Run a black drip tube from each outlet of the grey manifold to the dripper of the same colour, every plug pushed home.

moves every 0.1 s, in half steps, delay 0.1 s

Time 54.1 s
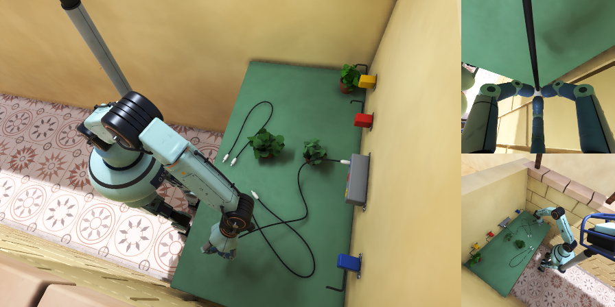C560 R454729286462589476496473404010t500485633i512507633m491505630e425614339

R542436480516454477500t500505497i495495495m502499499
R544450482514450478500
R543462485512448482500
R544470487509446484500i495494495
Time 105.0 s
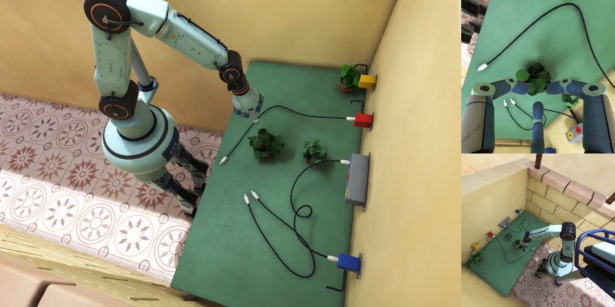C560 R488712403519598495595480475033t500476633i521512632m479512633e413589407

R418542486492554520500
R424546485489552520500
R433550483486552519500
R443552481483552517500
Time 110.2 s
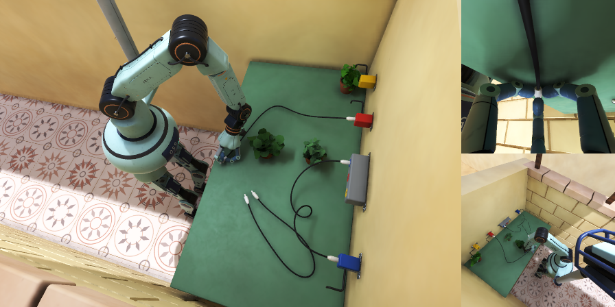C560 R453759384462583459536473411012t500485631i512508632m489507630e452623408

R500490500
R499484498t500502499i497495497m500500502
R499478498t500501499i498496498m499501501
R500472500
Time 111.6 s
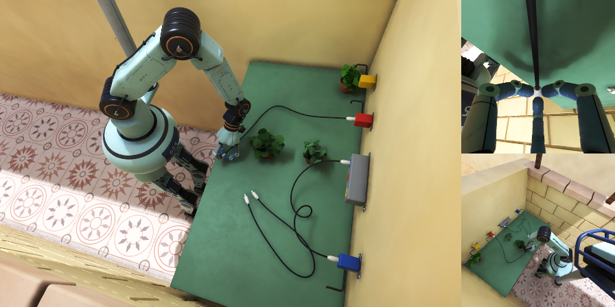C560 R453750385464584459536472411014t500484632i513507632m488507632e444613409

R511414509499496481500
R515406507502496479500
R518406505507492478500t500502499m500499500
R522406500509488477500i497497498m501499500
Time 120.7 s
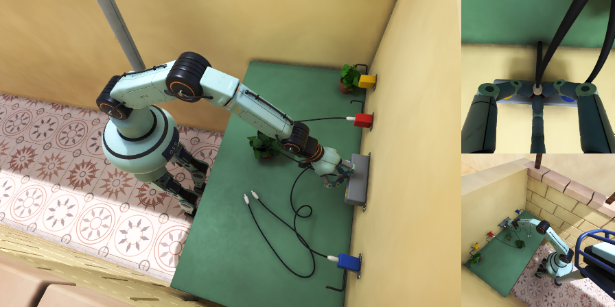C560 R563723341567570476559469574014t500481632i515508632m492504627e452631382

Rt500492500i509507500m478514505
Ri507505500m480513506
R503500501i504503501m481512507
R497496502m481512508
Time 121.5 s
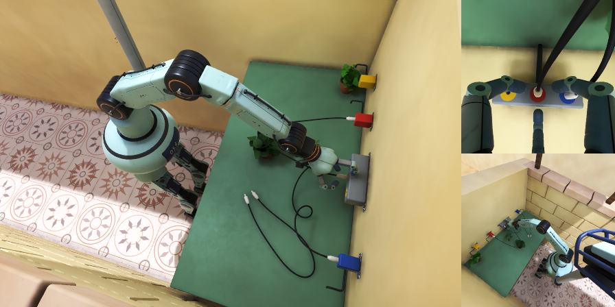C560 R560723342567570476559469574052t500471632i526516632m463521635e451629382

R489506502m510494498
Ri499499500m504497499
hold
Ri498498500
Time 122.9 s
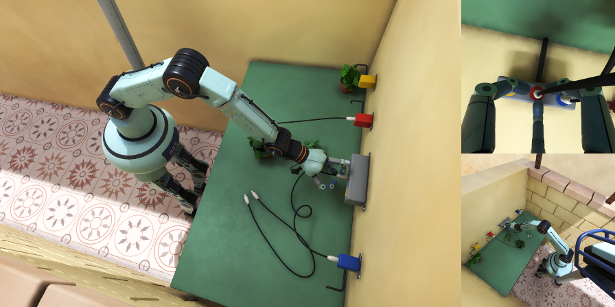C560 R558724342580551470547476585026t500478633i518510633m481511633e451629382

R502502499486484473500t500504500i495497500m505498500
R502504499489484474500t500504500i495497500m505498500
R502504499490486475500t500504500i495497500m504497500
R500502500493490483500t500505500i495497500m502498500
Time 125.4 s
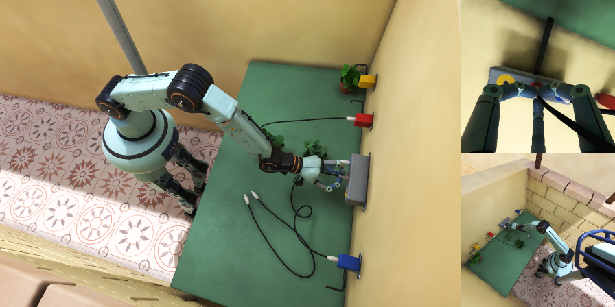C560 R560723342593531481527478594008t500488632i509505633m488507632e452636376

R514504495
R506502498
R503502501
hold
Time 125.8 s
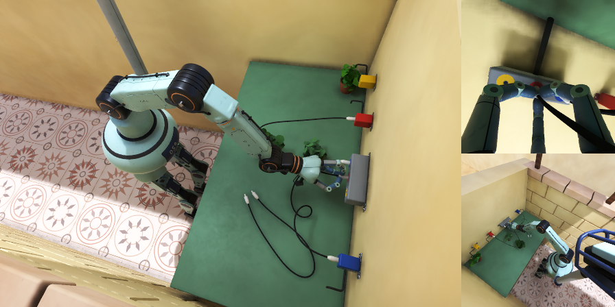C560 R560723342593531481526478594008t500488632i509505633m488507633e452636376

hold
Rm523486479
Rt500510491i484491484m516490486
R502502499t500498497i499500494m503498495
Rt500489501i510507499m492504500
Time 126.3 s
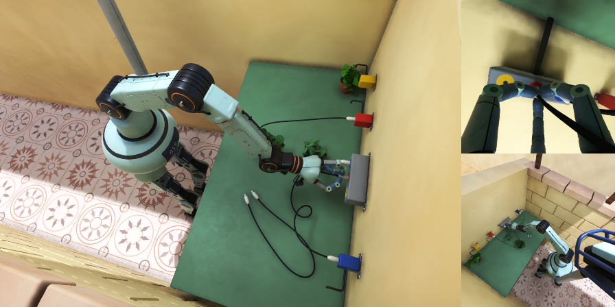C560 R560723342593530481526478594008t500488632i509504633m488507632e452636377

Rt500487502i512508500m490506500
Rt500490502i512508502m490506502
Rt500496500i506503501m496503501
Ri502501501
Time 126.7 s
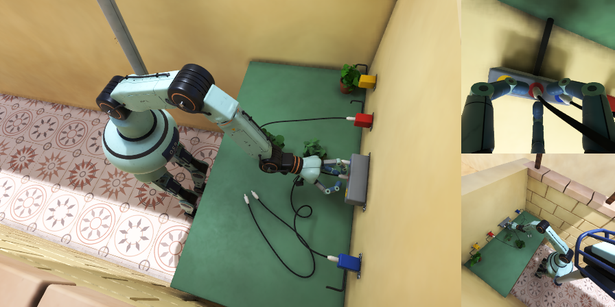C560 R560724342593531481526478594033t500475633i521512632m479512632e452636376

Rt500501499
R492498503501502504500t500501500i499500500
R485494506504504509500
R482490505507506517500
R483486504510510525500
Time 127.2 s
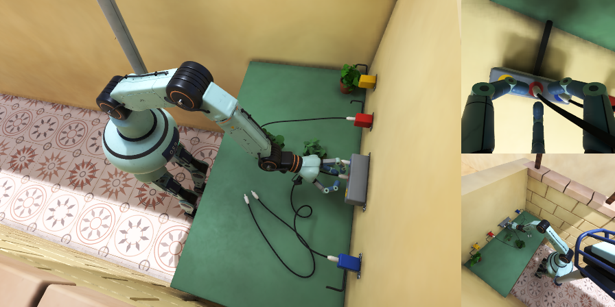C560 R559723342592534480529478593033t500476633i521513633m479513633e451633377

R486482505510512529500
R489480505512514531500
R491478504513514530500
R491476501512514528500
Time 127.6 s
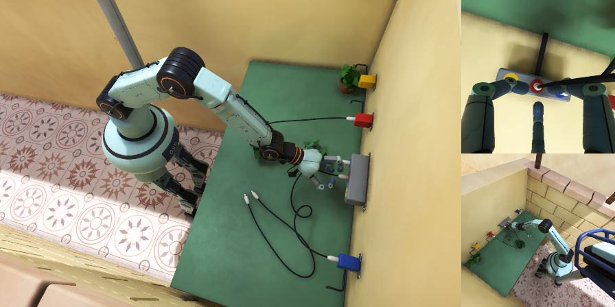C560 R555720343580555476542477588033t500476633i521513633m479513633e447623382

R493472500514514527500
R494468502514516527500
R494464502513516525500
R494466502512514521500
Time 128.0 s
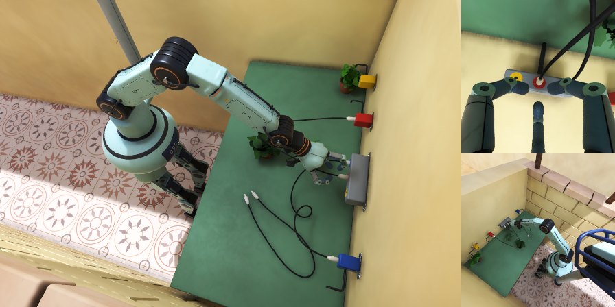C560 R553715343566570474554478581033t500476633i521513633m479513633e445619384

R494466502511512516500
R494470502508508512500
R497482499503504508500
R500494500
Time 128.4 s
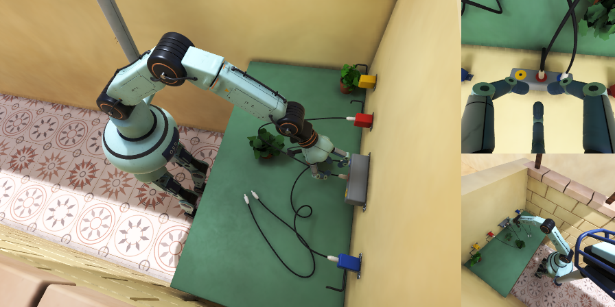C560 R552707344554580475564480574033t500476633i521513633m479513633e444617386

hold
hold
hold
R478504500491494501500
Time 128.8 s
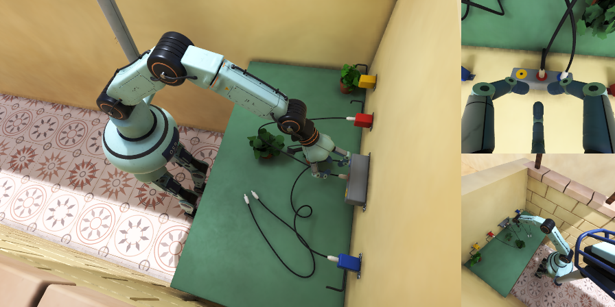C560 R552707344553581475564480574033t500476633i521513633m479513633e444617386

R454506500481484504500
R435510501472472505500
R424516499466462504500
R423524497469454504500
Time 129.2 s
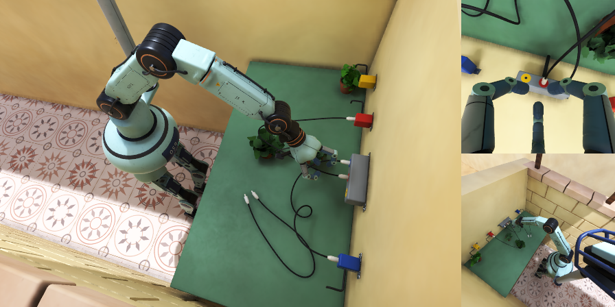C560 R541709344556577470552495585033t500476633i521513633m479513633e439612387

R427530500475448503500
R429536496477446501500
R432536493479448498500
R438536492485448496500
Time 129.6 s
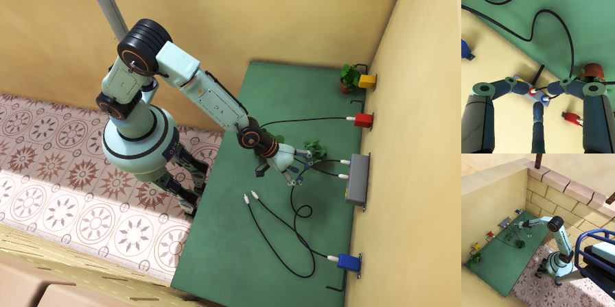C560 R526715343565573479517513598033t500476633i521513633m479513633e432605384

R444536493492446496500
R447538490501446497500
R447540490506446498500
R450538488508444502500
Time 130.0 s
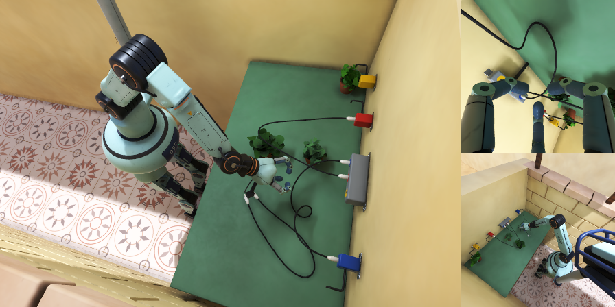C560 R512723342572569507474518595033t500476633i521513633m479513633e428609371

R452538487509442503500
R457538486508442504500
R462536487507442507500
R465534488504442512500
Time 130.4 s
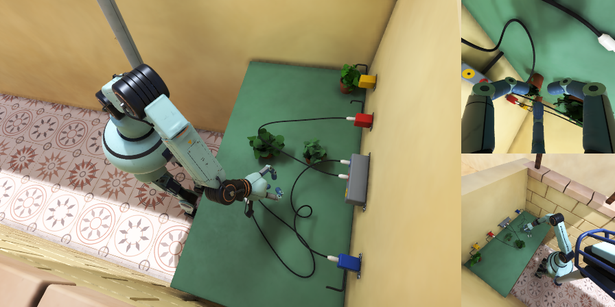C560 R503730341562570536440512579033t500476633i521513633m479513633e428616360

R468532488500444514500
R472530490496444519500
R473530492494446523500
R474530494493448525500
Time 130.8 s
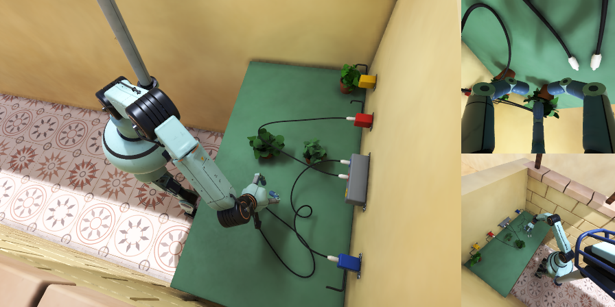C560 R495737339533576556412503547033t500476633i521513633m479513633e432628352

R477528494491450526500
R481524496489458527500
R484520499490466524500
R490516500493474517500
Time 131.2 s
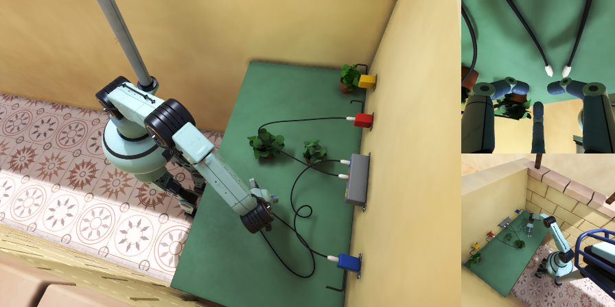C560 R489743338498583556402487515033t500476633i521513633m479513633e438639352

R493512500495482513500
R494508499497490509500
hold
hold
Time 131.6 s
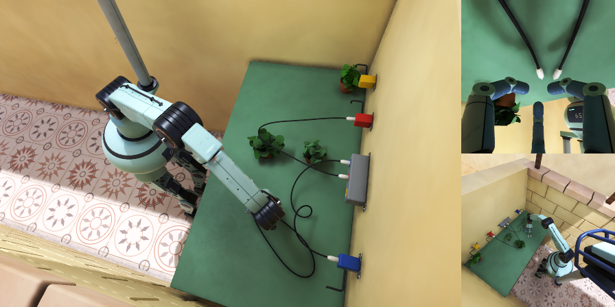C560 R487745338484583553402479504033t500476633i521513633m479513633e442645353

hold
hold
R500530522509504503500
R497558538519506506500
R497558534516504506500
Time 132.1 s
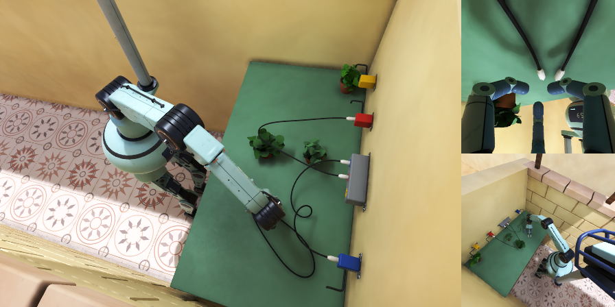C560 R487751342483579559403476505033t500476633i521513633m479513633e444651353

R498534518506502501500
R504518512
R508514509
R505512504
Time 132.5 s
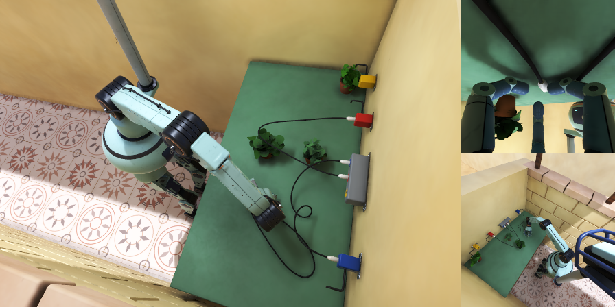C560 R487757346483578561403475505033t500476633i521513632m479513633e445655353

R499508498
hold
Ri503499501
R500504500i504499502
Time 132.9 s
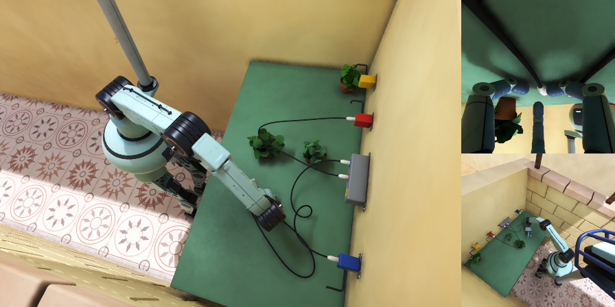C560 R487758345483578560403475505031t500476633i518512631m479513633e445655353

hold
Ri505499502
hold
Ri506499503
Ri507499503
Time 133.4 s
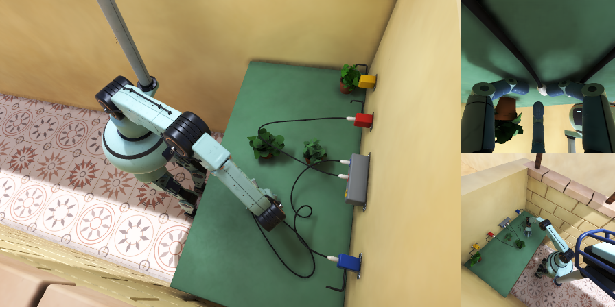C560 R487758345483578560403475505031t500476633i518512632m479513633e445655353

Rt500505500i500496502m504497500
R496506498i498496501
R495508496t500505500i497496500m504497500
R497510499t500504500i497496500m504498500
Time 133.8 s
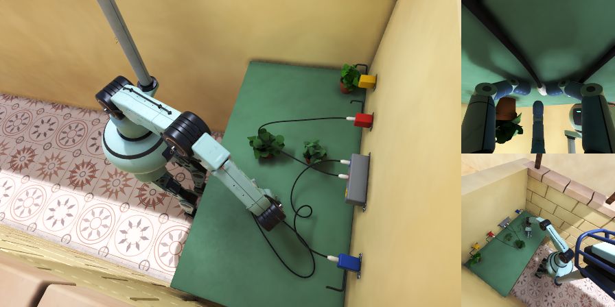C560 R487758345483578560403475505026t500480633i517512633m481511633e445655353

R498510501t500503500i497496501m504498500
R499510503t500504500i498496501m504498500
R499510503t500504500i499496501m504497500
R501510504t500499500i503498501m504497500
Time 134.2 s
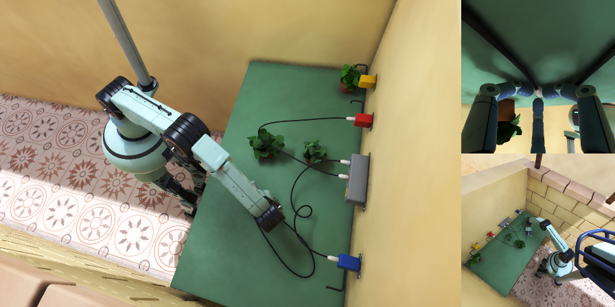C560 R487758344483578560403475505015t500484633i510510632m486508633e445656352

Rt500500499i503497501m501500500
Rt500502498i500495499m503498498
Rt500505498i498494498m505497497
R501502504t500504498
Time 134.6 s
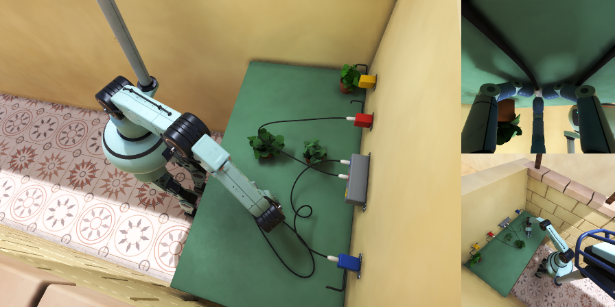C560 R487758344483578560403475505014t500484632i510510632m487508633e445656352

R501494504
R499488503m502499499
R500480500i496495497m499501501
R499474498t500502499i497496497m498502502
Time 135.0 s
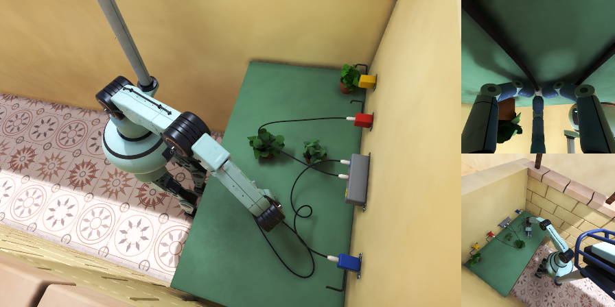C560 R487757345483578560403475505010t500485632i511509633m491505630e445655353

R498470501
R500480500
Ri497497497m500499499
hold
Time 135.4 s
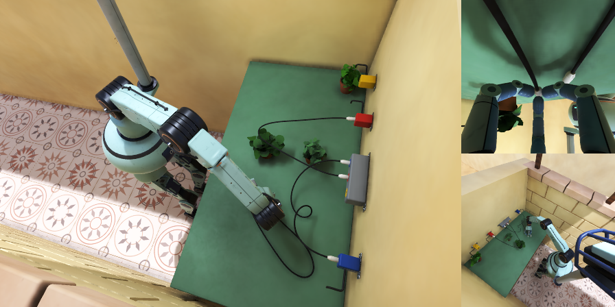C560 R487752345484578561403475505012t500485633i511509633m489507632e444651353

hold
hold
R494478502
R491454504499502498500
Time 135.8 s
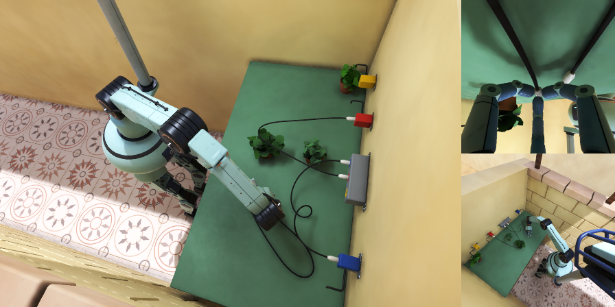C560 R487752345483578561403475505011t500485633i511509632m489506631e444651353

R488426504498502497500
R487408502497504495500
R488398501499514488500i496497497m501501500
R492400498502528479500m502500500
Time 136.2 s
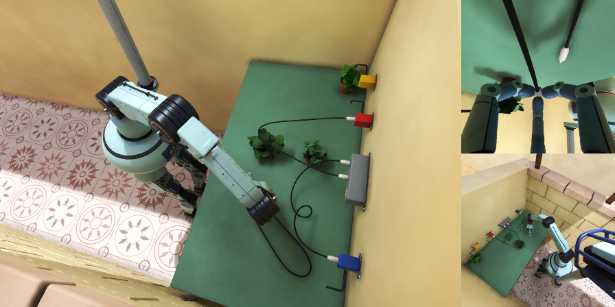C560 R484735345489580560403479509011t500485633i511509632m489506631e437631356

R495410496505540472500t500503498i495496496
R499420496508546470500i494496495m502499499
R505434494507550471500t500504498m503499499
R510442490505552472500m502500499
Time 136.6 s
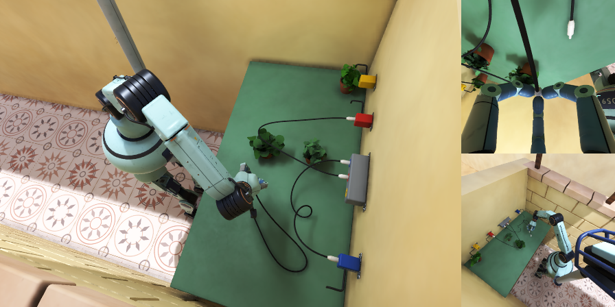C560 R485716344523576561407498538011t500485632i510509632m490506631e423613359

R513452491505554475500t500503498i496496496m501500500
R516460491505554475500
R520464491502556479500m499500501
R525468490500556483500m500500501
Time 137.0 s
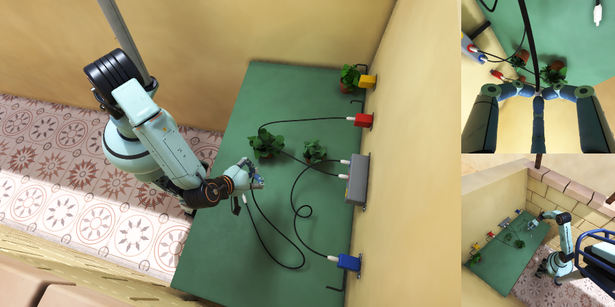C560 R489706342555568549427511568010t500485633i509510631m491506631e416604364

R529474490500558486500
R534480489498560487500t500504497i497495497m501500500
R539484486499560491500t500505497i496495497m502499499
R545490484499558496500
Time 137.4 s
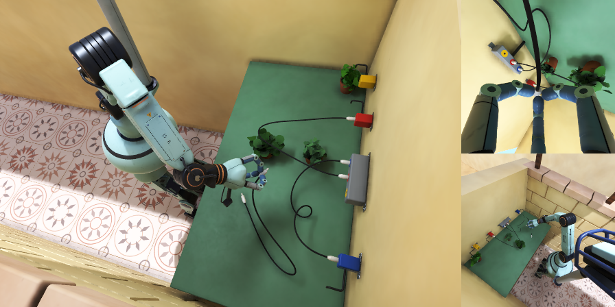C560 R496700339578560519464517592010t500485633i509510631m490506631e411597372

R550496485502558499500
R555504484506558501500t500505496
R558510482511554505500
R561516480516554506500
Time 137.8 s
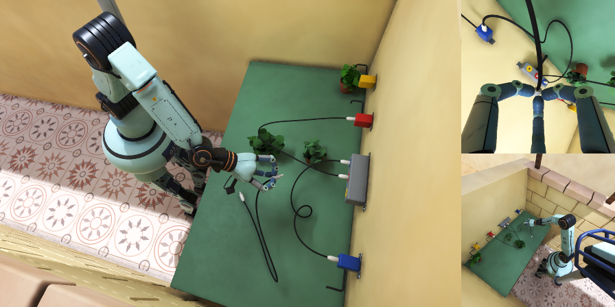C560 R506699334579559486506515599010t500485633i508510631m491506631e414595380

R564524480521552505500
R570532481526550506500i497494497m501500500
R574540480532548504500
R576548479537544501500
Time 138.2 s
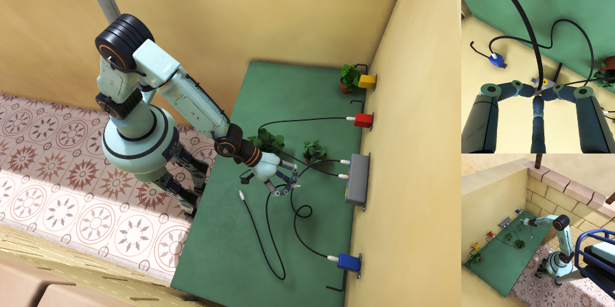C560 R519705329567567468543501590009t500485632i508510631m491506631e424600382

R576558479536542499500
R570562478530538501500i498493497
R559560484522528500500
R550554488512516496500
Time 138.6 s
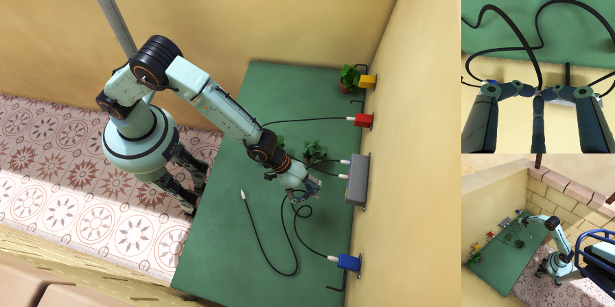C560 R534718325555577468568480570009t500485633i507510631m491506631e439615378

R536544492507506495500
R524532496
R512518496i500493498m499500501
R504506499t500504497i501493498m498501501
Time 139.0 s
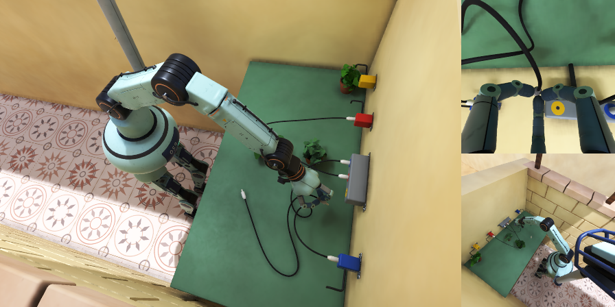C560 R542728324554578469573475564009t500485633i508510631m491506631e446626375

hold
Rt500504498i501495499m500500499
Rt500503498i501496500m500500499
Rm499500500
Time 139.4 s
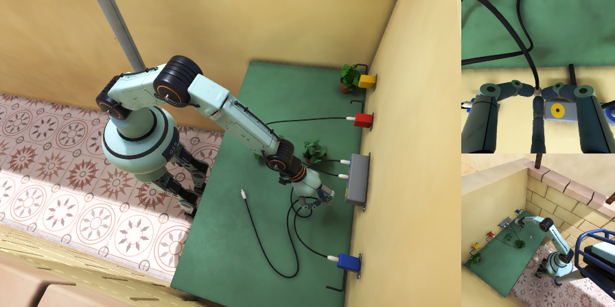C560 R543728324554578469573475564011t500484633i510509631m490506631e446627375

Ri499496499
hold
Ri498497498
Rt500503498i497497497m501499499
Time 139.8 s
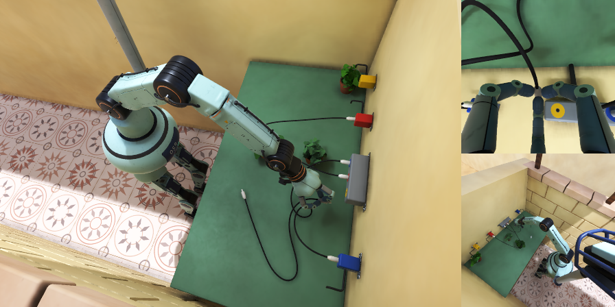C560 R543728324554578469573475564012t500485633i511508632m490506631e446627375

R507494507499498498500t500504498i496496497m502499499
R516488516499498496500
R525484522499498491500t500505497i496495496m502499499
R530484523500496486500t500506496i495495495m503498498
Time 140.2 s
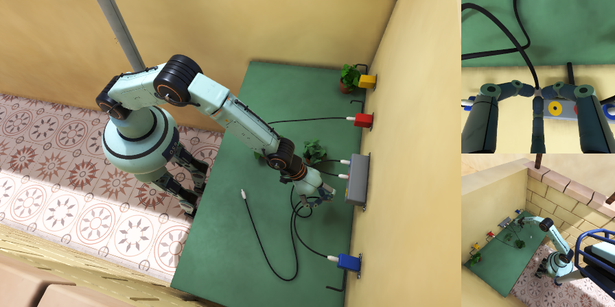C560 R544727325556577469572474565010t500485633i510508632m490506630e446626376

R530486518500498486500i494494495
R528488512500498486500m502499499
R525492507499498488500t500503499i496497499m504498498
R519496504499500491500t500500503i502501504m500501503
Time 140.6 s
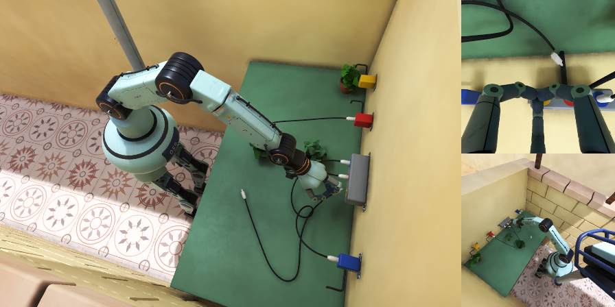C560 R551724329565570470567467566001t500490629i506504628m492504629e448627378

R514500500t500501503i500500504m501500503
R513500498t500502502i499499503
R511500498t500504501i497498501m503498501
Rt500505500i497498500m504498500
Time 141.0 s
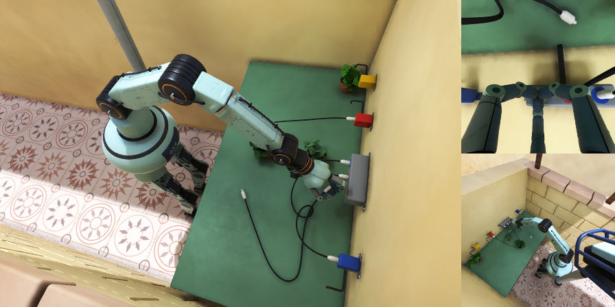C560 R554723329566568470566465566001t500491632i507504632m492504632e449628378

Rt500502498i497499498m503499498
Rt500503498i495497497m504498497
R487490499502500506500t500500498i499499497m501499497
R468476496503502515500t500490499i508505499m492505499
